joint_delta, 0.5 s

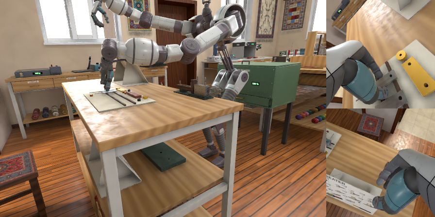R joints 132 35 -70 41 -91 110 -169, 853 -383 1299, -51 19 -84, 86 11 -50, 30, tips 21 33 153, 30 83 154, 6 83 154. L joints 91 15 -34 42 71 -79 -78, 970 142 849, 17 1 -99, -10 100 0, 11, tips 21 -36 153, 23 -82 155, 9 -54 93. Torso joints 429. Camera 1108 1272 1034, -39 -88 -29, -91 42 -4

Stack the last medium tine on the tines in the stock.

R500499500499500500499499t500500500i500500500m500500500 L500500499498499500499489t501489497i502512498m500500497
